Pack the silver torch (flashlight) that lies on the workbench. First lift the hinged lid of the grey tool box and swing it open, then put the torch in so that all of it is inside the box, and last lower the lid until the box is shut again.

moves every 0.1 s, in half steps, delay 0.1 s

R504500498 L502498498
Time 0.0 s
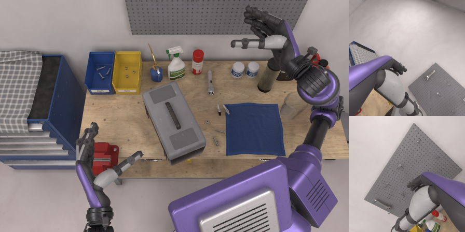C563 R571711459408503539539509592168t526482716i537682718m507683719r478684713l451681680e690805419 L447748353551502586585511449168t526518716i537318718m507317719r478316713l451319680e411862236

Lt500501499i500498499
Lt500508497i500489495m500495497r500498499
Lt500516492i500482489m500488492r500491494l500494497
Lt502517490i500483487m500481487r500482488l501490493
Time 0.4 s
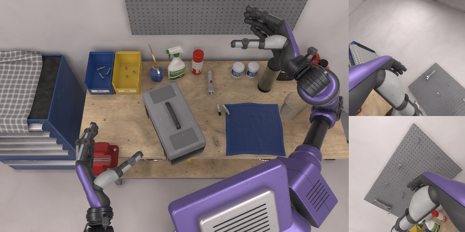C563 R571711459408503538539509592168t526482716i537682718m507683719r478684713l451681680e690805419 L447748353551502586585511449168t527526713i537308714m507312716r478313711l451319680e411862236

Lt499516489i500485488m500489490r501487490l501485489
Lt498511492i500491492m500488491r500486489l499480484
Lt494506496m500492495r500491493
Lt500503498
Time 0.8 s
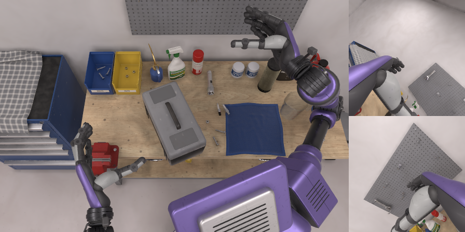C563 R571711459408503539539509592168t526482716i537682718m507683719r478684713l451681680e690805419 L447748353551502586585511449168t526542702i537294702m507297704r478297699l452305670e411862236

Rt500501500i500499500m500499500r500499500 Lm500498499l498492493
R492498497504500498500t500505501i500495501m500495500r500495500l500497502 L508498497500502502500l499495496
R476498499510500495500i500493501 L514500500499502506500l499495495
R460500498515498492500t500506501i500494501m500495500r500495500 L522504502499504512500
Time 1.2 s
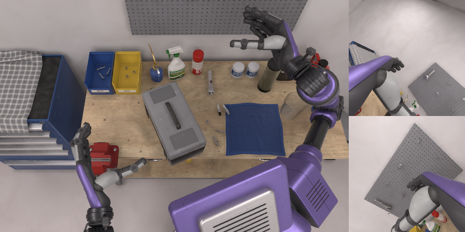C563 R568710459408504539539505592166t526486717i537677719m507679719r478680713l451678681e691803419 L449748354551503586585513449168t526543701i537293701m507293702r478292696l451298664e410861236

R449506498519496490500t500503501i500499500m500499500r500496500l500498501 L531508505500506516500
R443512496521494488500t500507501i500499500m500499500l500497502 L537514506498508522500l499496496
R441516494523492485500t500501500m500497500r500498500l501500500 L545520507499510530500
R441520494524490483500t500504501i500498501m500498500l500498501 L549526507500512534500
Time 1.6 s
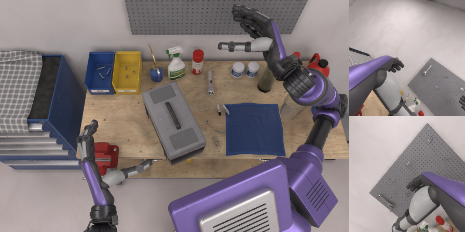C563 R555713459407508536535487593157t527492718i537674720m507677719r478676713l451675683e693800418 L456752355555513583578527444168t526543701i537293701m507293702r478292695l452300666e407859233

R441524494524488483500t500507501i500495501m500497500 L553528506500512536500
R443524494525488485500t500498500i500500499 L553528506500514536500
R445524494525488485500i500501499m500499500 L553528506500514536500
R445524492524488483500 L553528506500514534500
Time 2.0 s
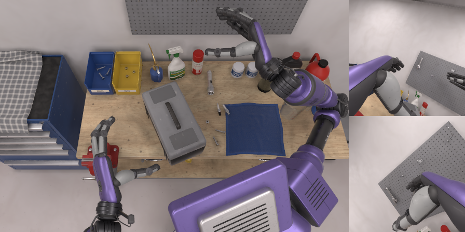C563 R542718458406514531524465591157t526491718i537673719m507674719r478676713l451674683e693801417 L467759357556529577562547437168t526543701i537293701m507293702r478292695l452300666e402855229

R445528494524488481500 L555528506500512534500
R449526496522490481500 L555528508502512534500
R451526495522490481500 L555530506502512536500
R449524494522488481500e476494519 L553530506502514536500
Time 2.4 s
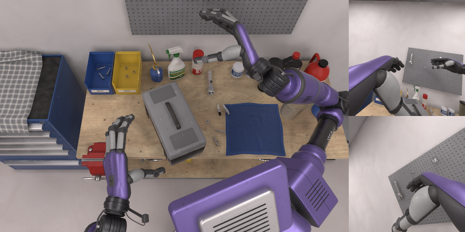C563 R530723457406523527512449585159t526489718i537674719m507674719r478676713l451675683e695796417 L477766359554542573545559433168t526543701i537293701m507293702r478292695l452300666e398851228

R445526492522486481500e455518529 L551530504502514534500
R447524492522486481500e440536537 L551530506504514534500
R447526492522486481500 L551534506504512534500
R451526489520486482500 L549534505504512534500
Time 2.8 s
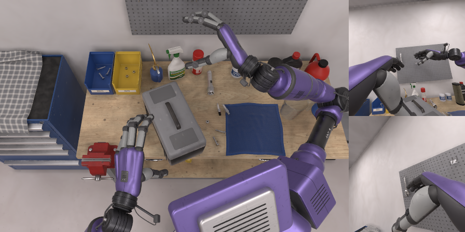C563 R516731456409535522492433574159t526489718i537674719m507674719r478676713l451675683e690794420 L488775361546556569517571431168t526543701i537293701m507293702r478292695l452300666e393842229

R453528489520486482500 L549534503504512536500
R455530489520486482500 L547536503504512536500
R457534489518486482500 L547538503504512534500
R458534488516486482500 L545538503504512534500
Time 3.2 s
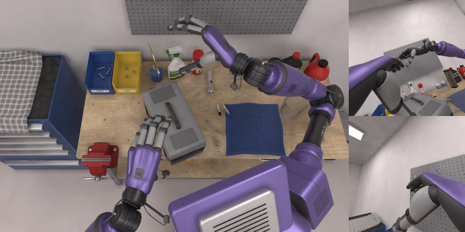C563 R505739454414547518473426562159t526489718i537674719m507674719r478676713l451675683e683795425 L497784362535565567492574433168t526543701i537293701m507293702r478292695l452300666e391834233

R462536486516484480500 L544538501506512534500
R468536487516484480500 L542540501506512534500e487468506
R472538485516482482500 L540544500506512534500
R476544486514482482500 L538544500506510536500
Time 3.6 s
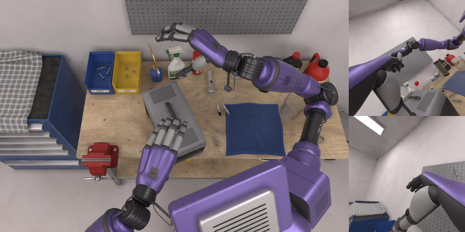C563 R498749451421560514453426548159t526489718i537674719m507674719r478675713l451675683e678795428 L504794364523570568467571438168t526543701i537293701m507293702r478292695l452300666e389827237

R480546486512482483500 L538546500506510536500
R486546483512482485500 L538548498504510536500
R492546483510482485500 L536548498506510534500
R496550484508480485500 L534548498506508534500
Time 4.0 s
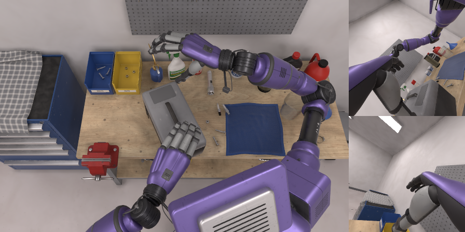C563 R494760448428569509437430533159t526489718i537674719m507674719r478675713l451675683e676794429 L511804364508571570445562444168t526543701i537293701m507293702r478292695l452300666e389822243

R500552484508478485500e479508508 L530552499506508536500
R506556483506478485500 L530552499506508536500
R512554483505478487500 L528554497504508536500
R516560480505478487500 L526556495504506536500
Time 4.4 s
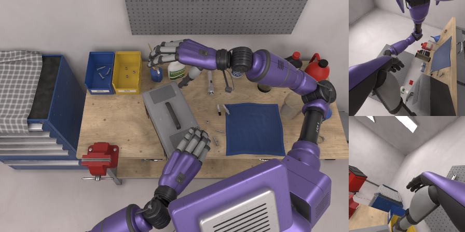C563 R495773445436577502425436517159t526489718i537674719m507674719r478675713l451675683e676794428 L515815365492567574427547450168t526543701i537293701m507293702r478292695l452300666e392818249

R518560482505478487500 L526554499506506536500
R522562481505476487500 L524556497504506536500
R524562481505476487500 L524556495504506536500e505480524
R526564481503476488500e475528509 L524558495504506534500e507482523
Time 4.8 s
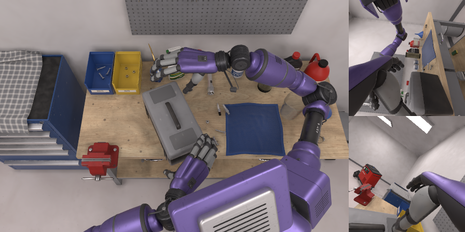C563 R499786441443582496418443499159t526489718i537674719m507674719r478676713l451675683e678797427 L519827365478559578415528455168t526543701i537293701m507293702r478292695l452300666e396816257

R528564481503476488500 L524560497504506536500
R530560481503474490500 L520558498504506536500
R534562480505474491500 L520560496502504536500
R534562480503476492500 L520558496502504536500
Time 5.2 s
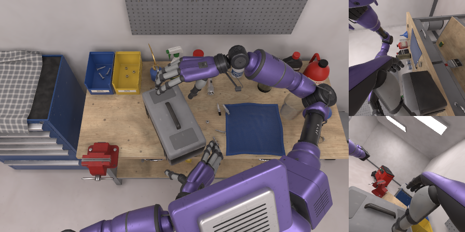C563 R506800436449585489417448481159t526489718i537674719m507674719r478675713l451675683e679800426 L522839365466547581409506458168t526543701i537293701m507293702r478292695l452300666e402815267

R534562482503478492500 L520556498502504534500
R534552484501480494500 L516550496501502530500e519486526
R537546486500482496500 L510544497501502524500
R539536488498486496500 L506532497500502518500
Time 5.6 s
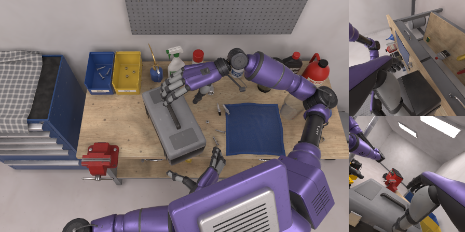C563 R513812433453587484419450468159t526489718i537674719m507674719r478675713l451675683e682803424 L524849365457535583410486459168t526543701i537293701m507293702r478292695l452300666e410814275

R535528490496490498500 L504526496497500510500
R525518493496492498500 L502514496498500504500
L502504496498500502500
R506500497
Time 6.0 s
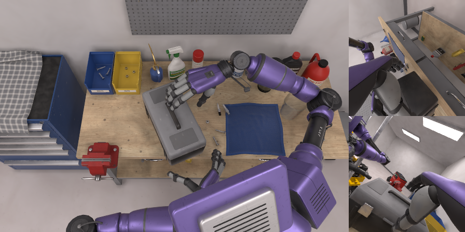C563 R518816432453586480422449464159t526489718i537674719m507674719r478675713l451675683e685803422 L524853365455533583411481459168t526543701i537293701m507293702r478292695l452300666e411814277

hold
hold
hold
hold
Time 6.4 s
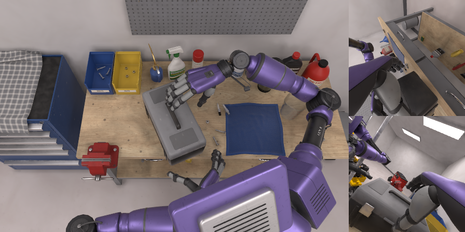C563 R518816431454587479421450464159t526489718i537674719m507674719r478675713l451675683e684803423 L524853365455533583411481459168t526543701i537293701m507293702r478292695l452300666e411814277

R506498497 L504498498
R508496497
hold
hold
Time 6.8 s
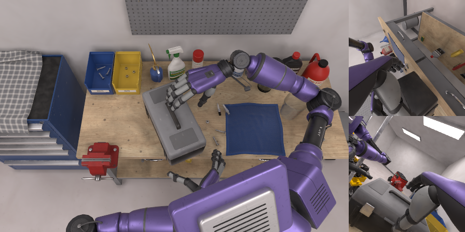C563 R518816431454587479421450464159t526489718i537674719m507674719r478675713l451675683e685803422 L524853365455534583411481459168t526543701i537293701m507293702r478292695l452300666e412814277

hold
R502510496 L499504510
R499522494500502500500 L496508523500502500500
R497538492e485520506 L492514539
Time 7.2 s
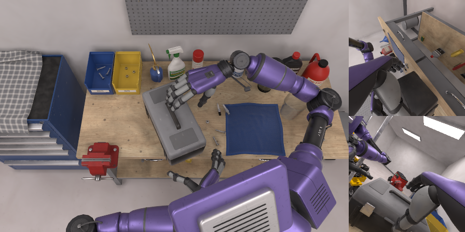C563 R518818431455587480421450465159t526489718i537674719m507674719r478675713l451675683e685803422 L524854367455534583411481460168t526543701i537293701m507293702r478292695l452300666e411814277

R495546490500502500500 L488516552500504500500
R491546489 L484518554e471490475
R485542490500502502500t500503500i500495500m500496500r500496500l500501500 L479516549e471492473
R485534490t500504500m500495500r500495500 L480514538e473496473
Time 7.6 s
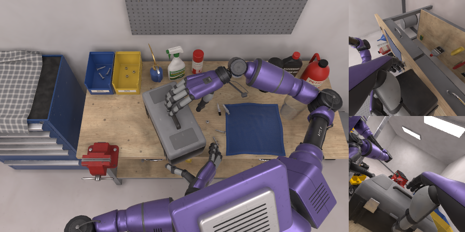C563 R516827429455587480420450465159t526489718i537674719m507674719r478675713l451675683e686804421 L521857377456534583410480460168t526543701i537293701m507293702r478292695l452300666e410813276

R489522491t500507500i500493500m500491500r500492500l501496502 L485510528502502498500t500495502i500504504m500504504r500504504l499501501e475498475
R495512494t500510499i500495500m500495500r500495500l501491504 L492504517i500505504m500505504r500505505e482500480
R498508496t500504499i500495500m500495500r500495500l500495502 L497502508t500495502i500505504m500505504r500505504l499501501
Rt500503499i500499500m500499500r500496500l500497501 L500500502t500499500i500501500m500501500r500504503l499500500
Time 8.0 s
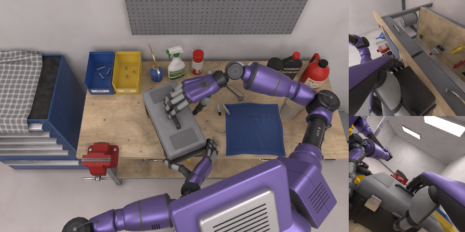C563 R513832428454587480421450466140t527500718i537666719m507666719r478667713l452667687e685807422 L517860383456534583410481461168t527540703i537298705m507298706r478297700l452303669e408813274

Rt500500501i500498500m500499500r500494500l500496502 Lt500497502i500502501m500501500r500505504l499502501
Rt500506501i500496501m500498500r500495500 Lt500490505i500505502m500503500
Rt500511502i500493501m500497500r500498500 Lt500488506i500507503
Rt500520501i500489501m500494500r500497500 Lt500481507i500509503m500505501
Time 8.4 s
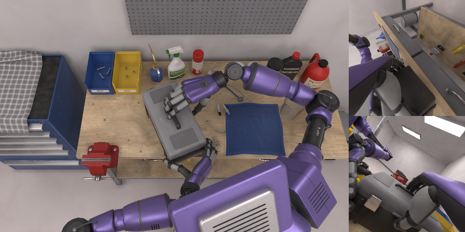C563 R513832428454587480421450466137t527502718i537664719m507665719r478663713l452664688e685807422 L517860383456533584410481461168t526538704i537301706m507300706r478301704l452310674e408813274

Rt501529501i500484501m500492500r500495500 Lt501477507i500509503m500505501
L504500502t501479506
Rt502530500i499483501m500491500r500495501l500498501 Lt501477507i500513506m500506504r500504502l499499500
Rr500494501 Li500514506r500504503l499500500
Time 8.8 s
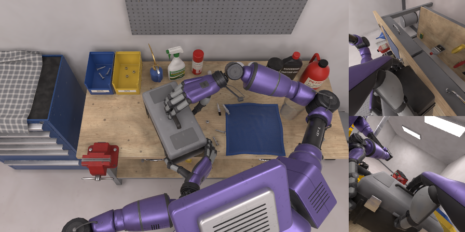C563 R513833428454587480421450466133t526504718i537662720m507663719r478662712l452663689e685807422 L517859383456533584410481461168t526532707i537303707m507305707r478302704l452310673e408813274

Li500516506m500505503l499501501
Ri500484501r500495500 Lt500477506i500517506m500506502r500503502l500502501
L502504500498500502500t501477506
R502496498500500498500 L502508500496502504500
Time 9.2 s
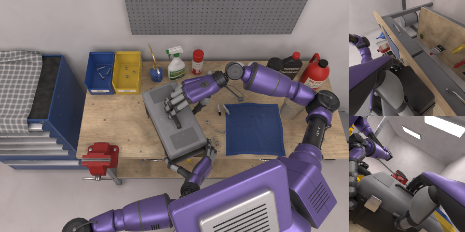C563 R513833428454587480421450465133t526503718i536662719m507663719r478662713l452660690e685807422 L517859382456533583410481460168t526529708i536301707m507304710r479307707l451311674e408813274

R500492496502500496500 L502510502497502506500i500519507
R497488494501502494500 L502514502497502506500
R497484494503502490500 L502516502495502509500t499480505
R497478494505500489500 L502516502t500477505i502517506
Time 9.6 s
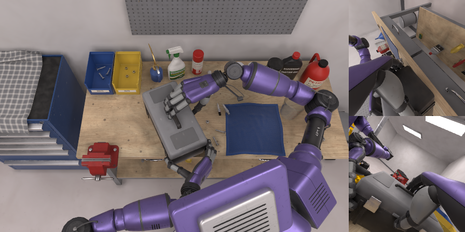C563 R513832428456588481420452465133t526502718i537660720m507661719r478661712l452660690e684807422 L517859382456533583410479461168t527529708i534301707m505304710r478307707l451311674e408812275

R495476494505500487500 L502516502495500509500
R493476493505500489500t503533500i500488501m500495500r500496500
R493476495503502494500r500496500 L502516502495502509500
R495480494502502498500t503533499i500487500m500494499r500496500l500499500
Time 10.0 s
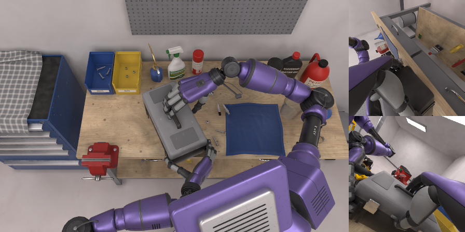C563 R512829428465593484415462464118t527513719i537656720m507658719r478656713l452660690e677806426 L517860382455533583411478461168t527529709i533300707m505304710r478307707l451311674e408811275

Rt501526498i500484499m500491499r500496500l500496501
Rt501527498i500485499m500492499r500496500l500496501 Lr500504501
Rt501529498i500484500m500492500r500496500l499499500 L502516502
Rt501522499i500488500m500494500l499504499
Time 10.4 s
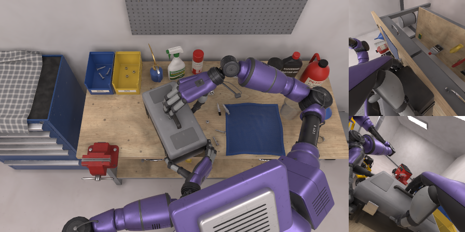C563 R512828428466593485414463464115t527513718i537653720m507655719r478653713l454650693e677806426 L517860382455533583411478461168t527529709i532300707m505304710r478308708l451311674e408812275

Rt500508500i500496500m500498500r501500500l499503499
Rt500499500i500501500m500502500r500502500l500504499
Rt500499500i500503500m500503500r500504500l500503499
Rt500498500i500505500m500505500r499505500l500506498
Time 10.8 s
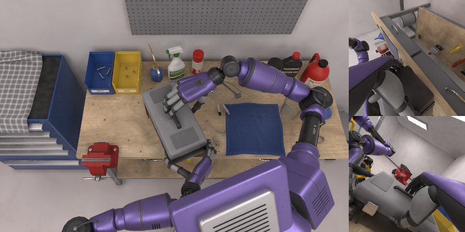C563 R512828427465593485415462464119t526510718i537654720m507656719r478654713l454651693e677806426 L517860382455533583411478461168t527529709i532300707m505304710r478308708l451311674e409812275

Rt501498500i500506500m500505500r500506500l500506498
Rt501487500i500512500m500511500r500513500l499513495
Rt501485500r500512500l499512496
Rl498511496
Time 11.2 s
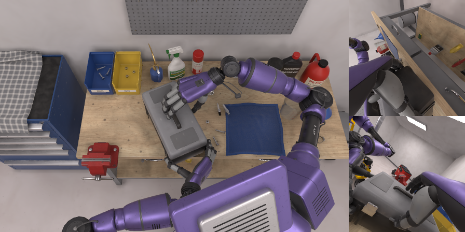C563 R512828427465592485415461464142t527498718i537666720m507666719r478667713l454658690e677806426 L517860382455533583411478461168t527529709i532300707m505304710r478308708l451311674e409812275

Rt499497500l498511496
R504500502t499499500i500504500m500504500r500503500l498511495
R506506503498498504500r500503500l498510496
R509512505497498506500l499506497
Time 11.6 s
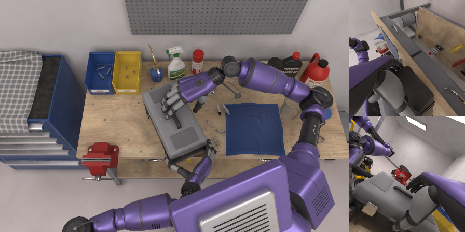C563 R512828427463592484416460463152t526493718i537671720m507671719r478671713l452667687e678806426 L517860382455533583411478461168t527529709i532300707m505304710r478308708l451311674e409812275

R511518505495498509500
R509522505495498511500
R504522504495498511500l500501500
R502520504495498509500t500503500i500497500m500497500r500497500l500504498
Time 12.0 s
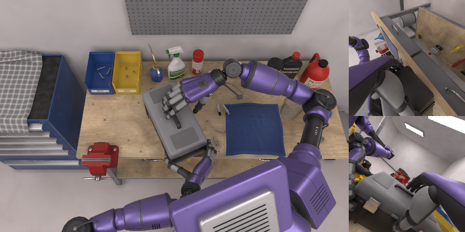C563 R513831428457589481419453463152t526493718i537671720m507671719r478672713l451672684e681807424 L517860382455533583411478461168t527529709i532300707m505304710r478308708l451311674e409812275

R500512502i500499500m500499500l500498501
R500506500498500500500t500512502i500495501m500496500
Rt500501500i499500500m500499500l500498501
Rt500509501i500495500m500496500l500499501
